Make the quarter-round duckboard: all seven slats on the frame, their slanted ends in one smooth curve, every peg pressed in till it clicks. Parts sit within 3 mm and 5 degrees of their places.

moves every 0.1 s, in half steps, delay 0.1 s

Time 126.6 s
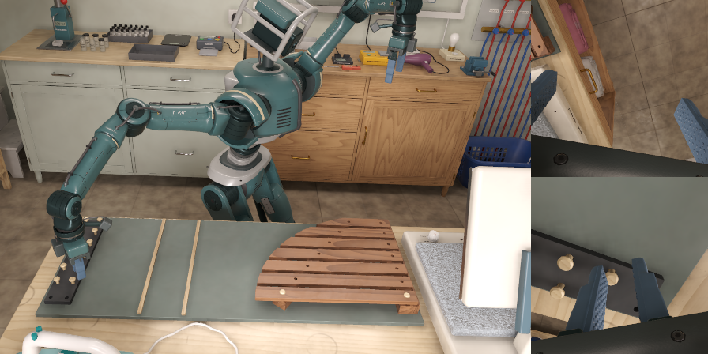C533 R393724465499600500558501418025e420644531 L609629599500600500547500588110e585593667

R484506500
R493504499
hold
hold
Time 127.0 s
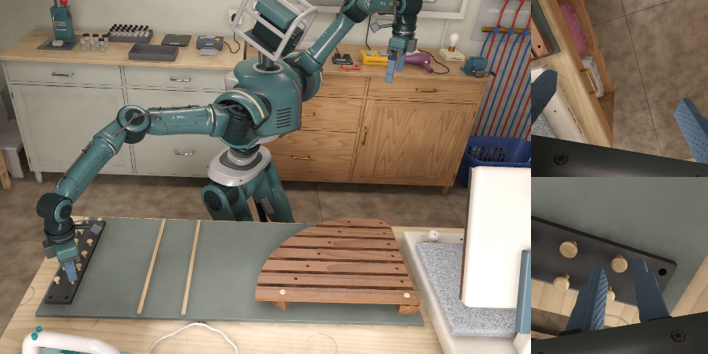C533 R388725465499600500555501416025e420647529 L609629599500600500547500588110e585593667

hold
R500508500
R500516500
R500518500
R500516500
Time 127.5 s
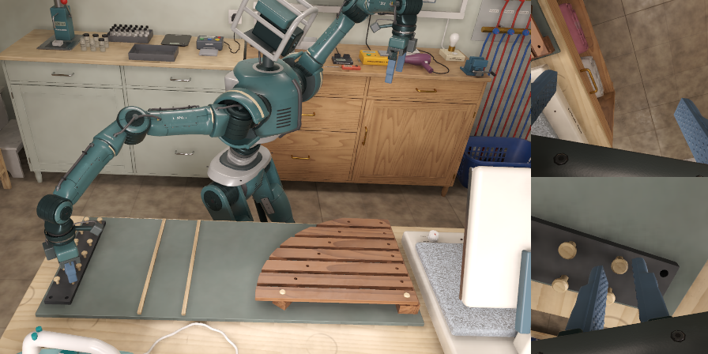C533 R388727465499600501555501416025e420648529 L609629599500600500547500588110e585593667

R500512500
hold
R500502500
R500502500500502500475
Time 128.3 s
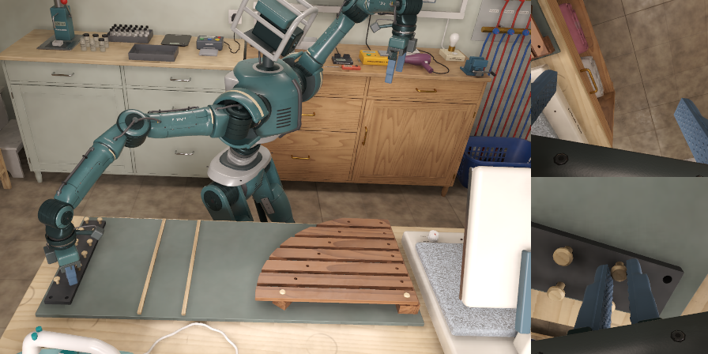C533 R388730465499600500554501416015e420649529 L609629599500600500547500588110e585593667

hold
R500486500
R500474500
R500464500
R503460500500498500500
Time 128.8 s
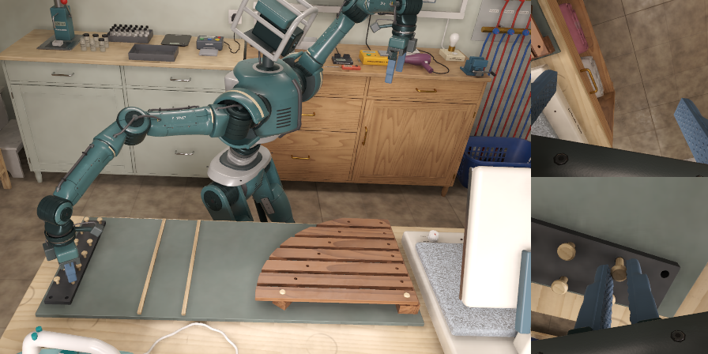C533 R388726465499600500554501416015e420648529 L609629599500600500547500588110e585593667

R519450502500494500500
R539444503500488500500
R569448503500480500500
R596460504501474498500e507442523
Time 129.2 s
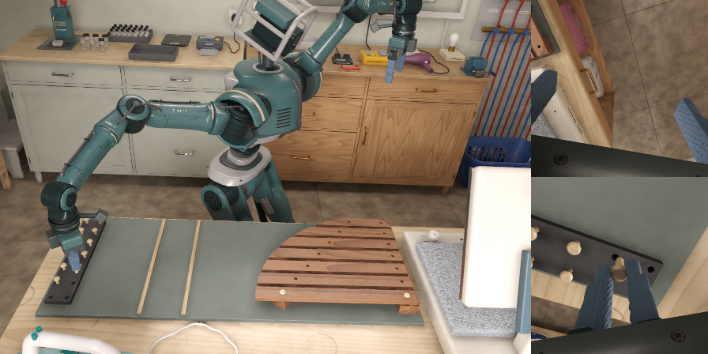C533 R394715465499600500559501419015e420640532 L609629599500600500547500588110e585593667

R609478504501470498500
R613490505501468498500
R613498505500468500500
R613500505500466500500
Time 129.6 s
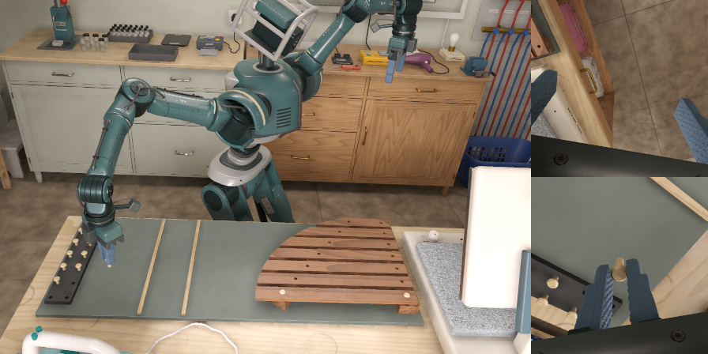C533 R417711466499600501576502435015e421630536 L609629599500600500547500588110e585593667

R614500504501466498500
R614500504501468498500
R613500505500468497500
R613500505500468497500
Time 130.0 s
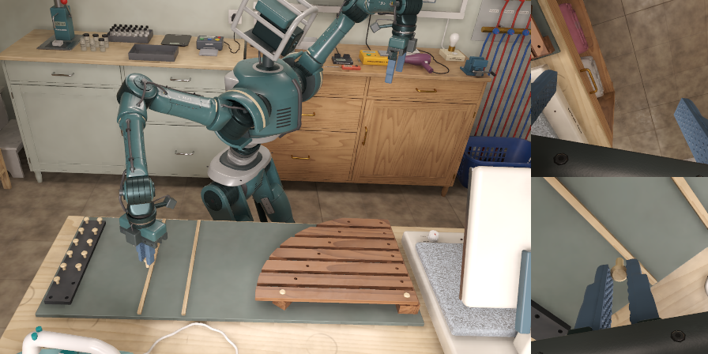C533 R441711467498600501589502455015e424626534 L609629599500600500547500588110e585593667

R613500505500468500500
R613502505500468500500
R613502505500468500500
R613500505501468498500
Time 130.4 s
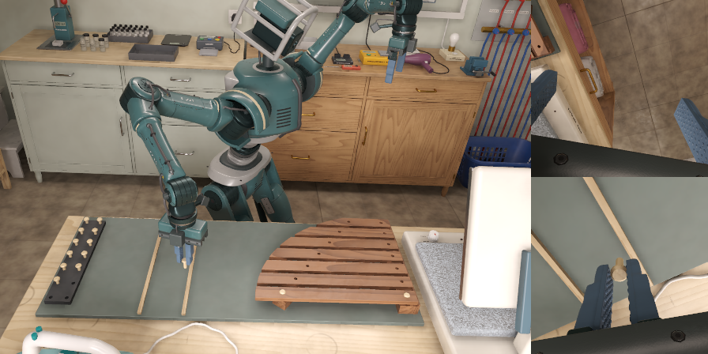C533 R465712468499600501597502477015e428626528 L609629599500600500547500588110e585593667

R613500505501468498500
R613502505500468500500
R613502505500468500500
R613502505500468500500
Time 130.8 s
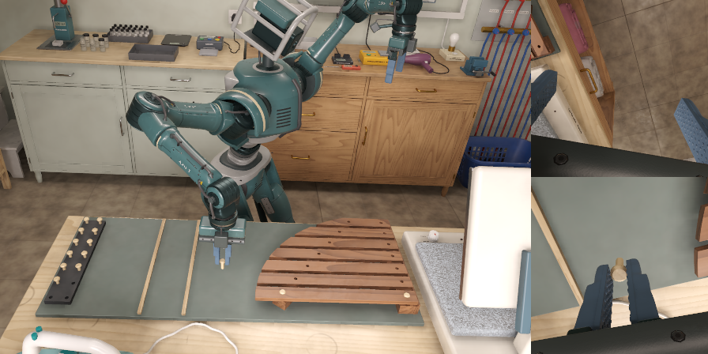C533 R489712470498600501600502501015e434630516 L609629599500600500547500588110e585593667

R613506502500468497500
R613510502500468497500
R612514504500468500500
R607518506500468500500
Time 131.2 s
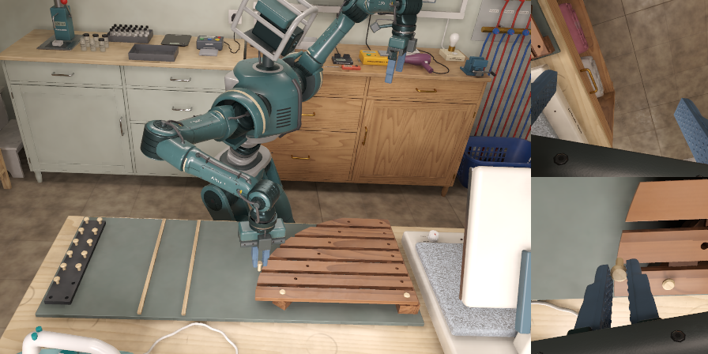C533 R513714470499600501597501524015e444643503 L609629599500600500547500588110e585593667

R593518505500472500500
R576516504498478499500
R552512502498486499500
R533508500498490499500
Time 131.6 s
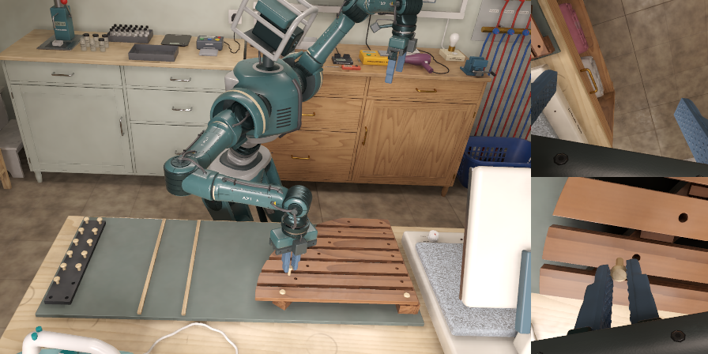C533 R532717471499600501591501542015e459662493 L609629599500600500547500588110e585593667

R517504501
R507502501500498500500
hold
hold
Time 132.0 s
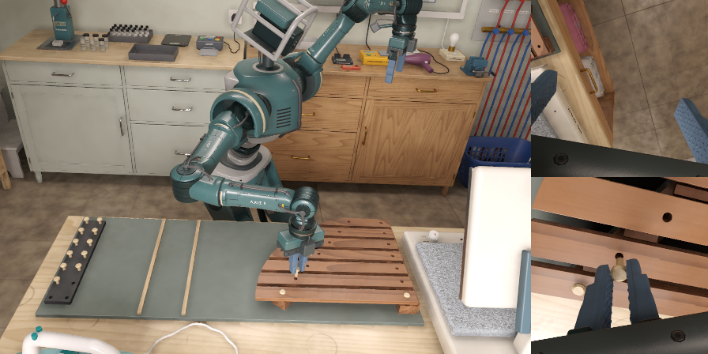C533 R535718471499600500590501545015e463666492 L609629599500600500547500588110e585593667

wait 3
R500506500
R500512500
R500514500
R500512500
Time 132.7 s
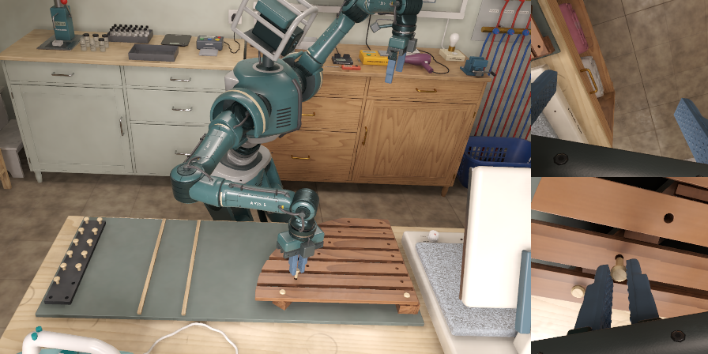C533 R535720471499600501590501545015e463666492 L609629599500600500547500588110e585593667

R500512500
R500510500
R500506500
hold
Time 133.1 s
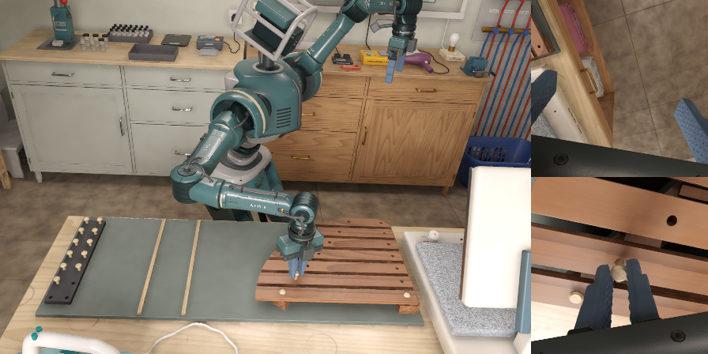C533 R535722471499600501590501545015e463667492 L609629599500600500547500588110e585593667

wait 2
R500504500
R500510500
R500514500
R500514500500500500510
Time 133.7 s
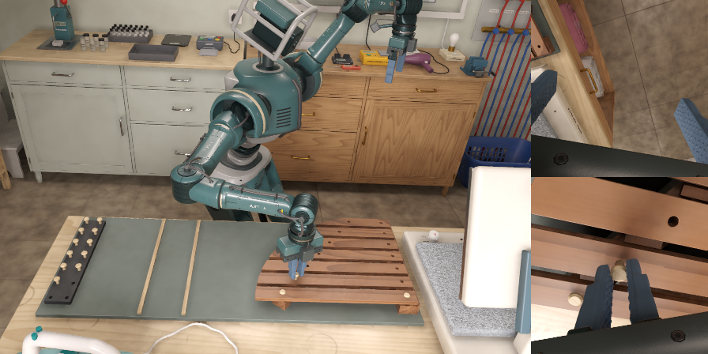C533 R535723471499600500590501545015e463667492 L609629599500600500547500588110e585593667

R500510500
hold
hold
R500496500
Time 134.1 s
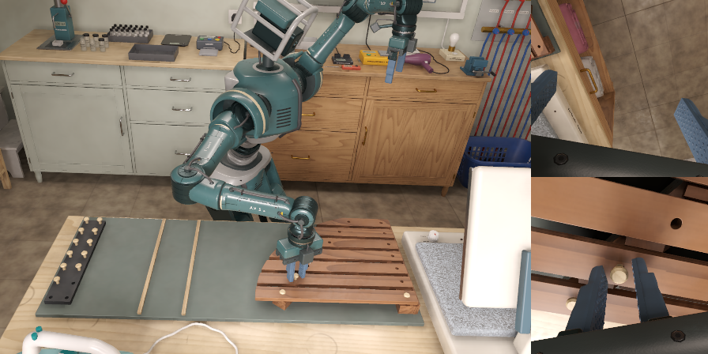C533 R535725471499600500590501545025e463667492 L609629599500600500547500588110e585593667

R500486500
R502474501
R515480507
R526492513
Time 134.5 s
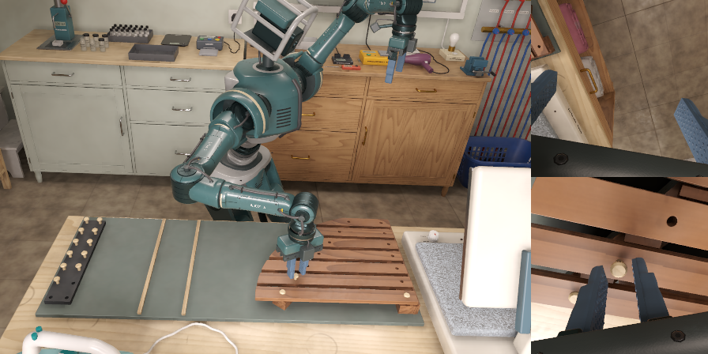C533 R535721471499600500590500544025e463667492 L609629599500600500547500588110e585593667

R520504510
R508512503
R500522500
R498530499
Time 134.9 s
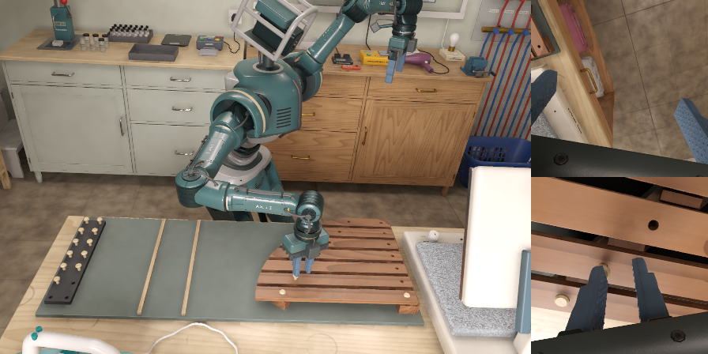C533 R538723473499600500590500544025e466669492 L609629599500600500547500588110e585593667

R500536500
R500540500
R498536499
hold
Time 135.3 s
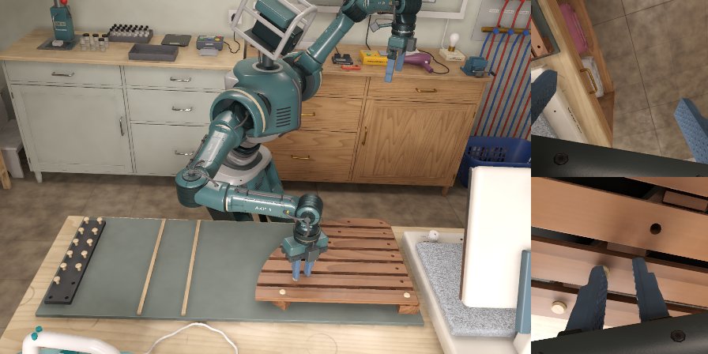C533 R538725473500600499590501544025e466670492 L609629600500600500547500588110e585593667

hold
hold
hold
R498510499
R496488499
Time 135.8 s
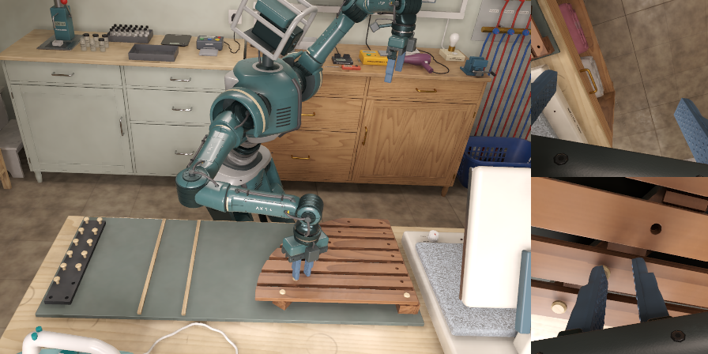C533 R538725473499600499590501544024e466670492 L609629600500600500547500588110e585593667

R471472498501508498500
R443462498500516497500
R413470497498524499500
R397482495498528499500e418388540
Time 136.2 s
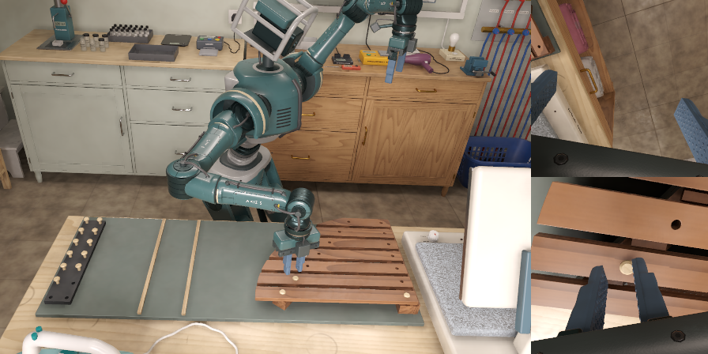C533 R530719473499600500593501537025e460664493 L609629599500600500547500588110e585593667

R388492493498530499500e423388552
R388496493498532499500
R388498493498532499500
R387500495497532500500
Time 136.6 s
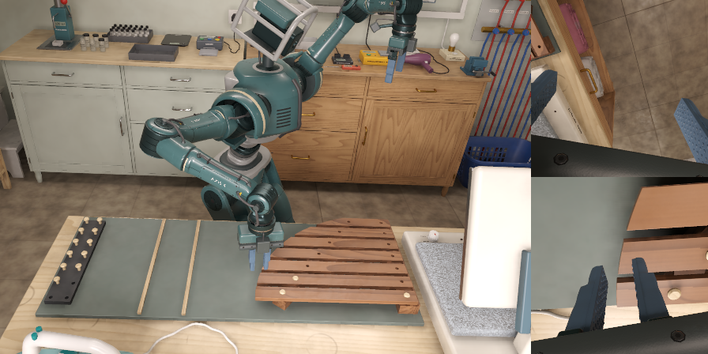C533 R507718471500600498599501516025e444641503 L609629599500600500547500588110e585593667

R388500493497532500500
R388500493497530500500
R387500492497530500500
R385500494497532500500
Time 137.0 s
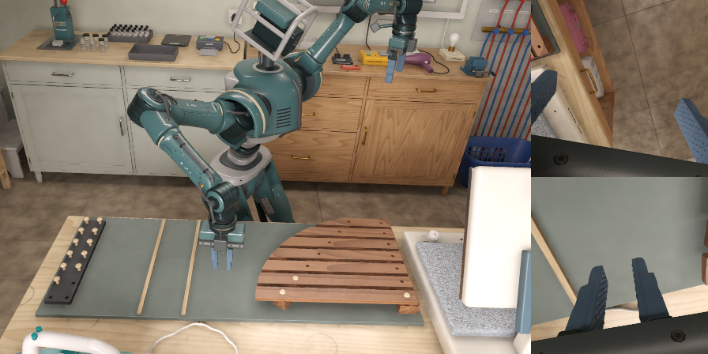C533 R483718470499600496600501493025e435628516 L609629599500600500547500588110e585593667

R387500495497532500500
R388500493498530503500
R388500493498530503500
R388500493499530502500
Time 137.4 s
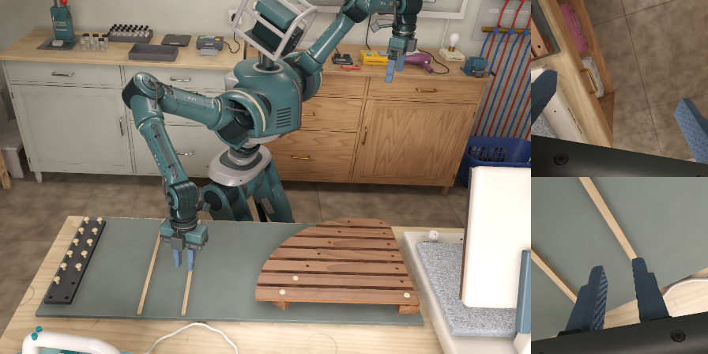C533 R459717469497600494595501470025e430623527 L609629599500600500547500588110e585593667

R387500495499532502500
R385500494498532503500
R388500493498530503500
R388500493496530502500
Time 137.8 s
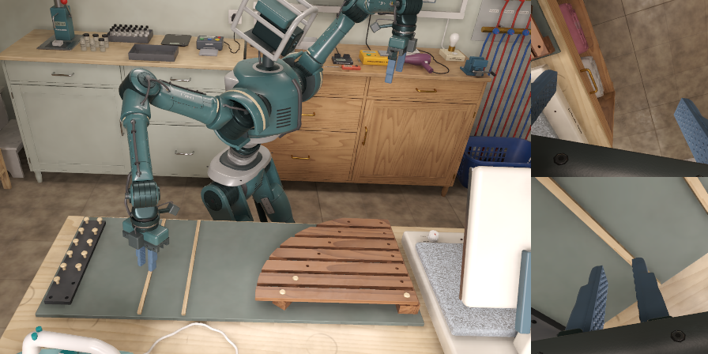C533 R435717468495600493586501449025e426622534 L609629599500600500547500588110e585593667

R387502495498530503500
R387504495498532503500
R388508493498532503500
R388514493498530503500
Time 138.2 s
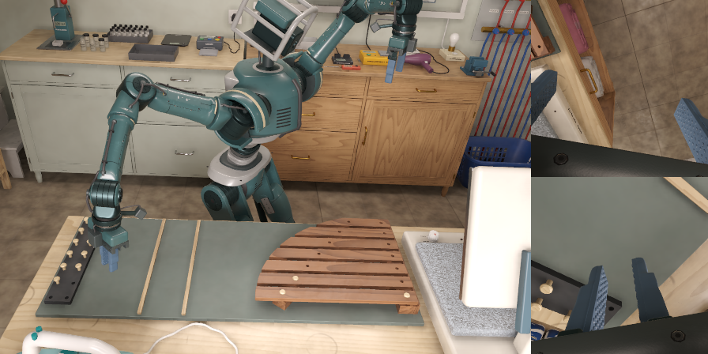C533 R411717467492599493572501431025e423626537 L609629599500600500547500588110e585593667

R391520493498528503500
R395524494498528503500
R410524495500526503500
R428522497500520503500
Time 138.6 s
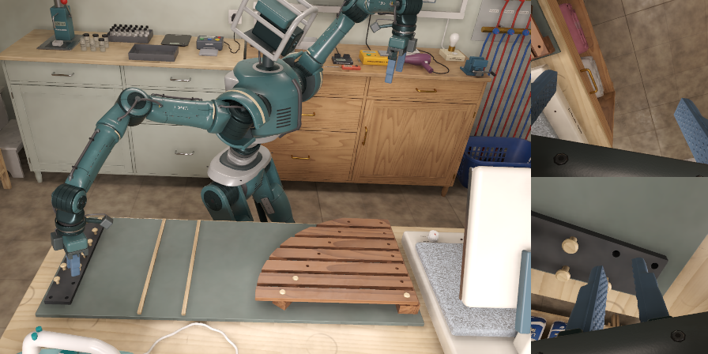C533 R388721465489599493556501417025e420636534 L609629599500600500547500588110e585593667

R451518497499514502500
R468512498499508502500
R486506499
R494502498
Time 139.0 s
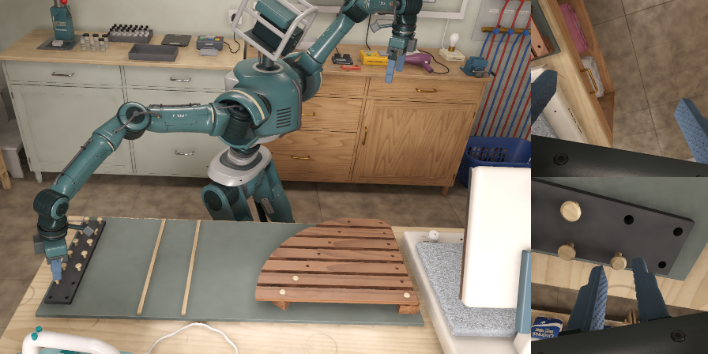C533 R378725465487599494548501412025e420644530 L609629599500600500547500588110e585593667

hold
hold
hold
R502510501
R502518501
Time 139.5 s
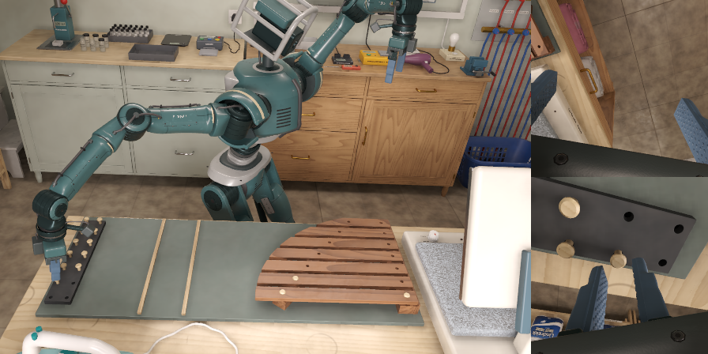C533 R378725465487599494548501412025e420645529 L609629599500600500547500588110e585593667

R500520500500502500500
R500516500
R500512500
R500508500
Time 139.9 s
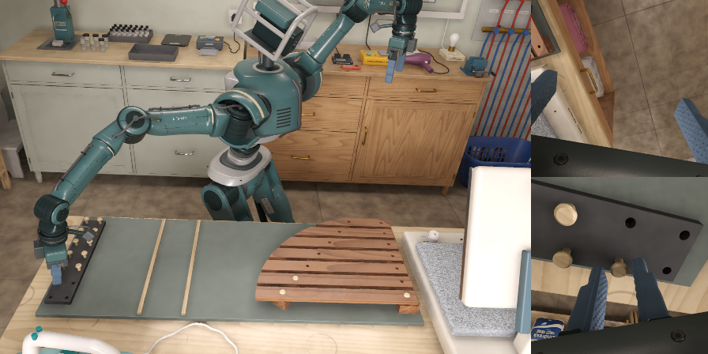C533 R378729465487599494547501412025e420647529 L609629599500600500547500588110e585593667

hold
hold
R500500500500500500475
hold
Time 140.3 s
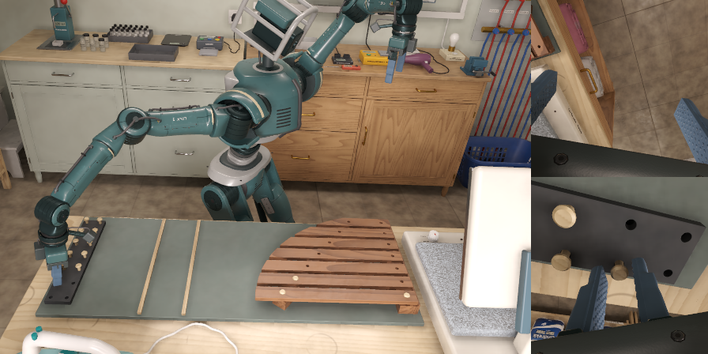C533 R378729465487599494547501412023e420648529 L609629599500600500547500588110e585593667

hold
hold
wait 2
R500488500
R500474500
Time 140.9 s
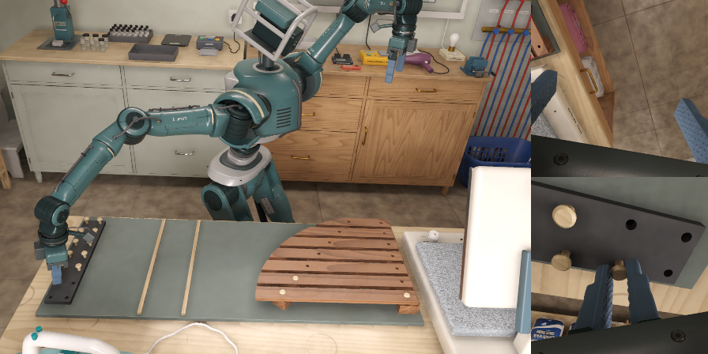C533 R378729465487599494547501412015e420648529 L609629599500600500547500588110e585593667

R500464500
R504460501500498500500
R517450501500494500500
R537442501500490500500
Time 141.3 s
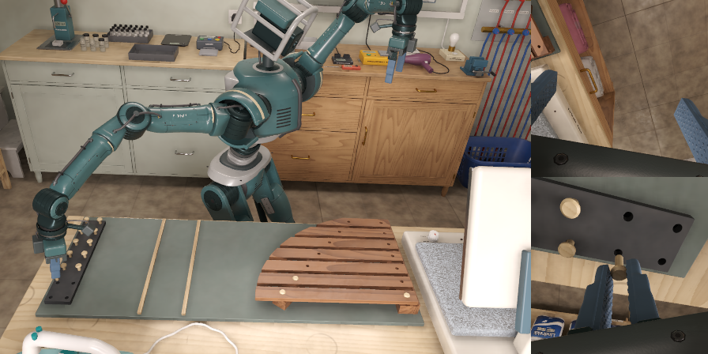C533 R378723465487599494548501412015e420644530 L609629599500600500547500588110e585593667

R569448503500482500500
R594460503500474500500e510434529
R607478503500468500500e513442526
R613490502501468498500e512456517
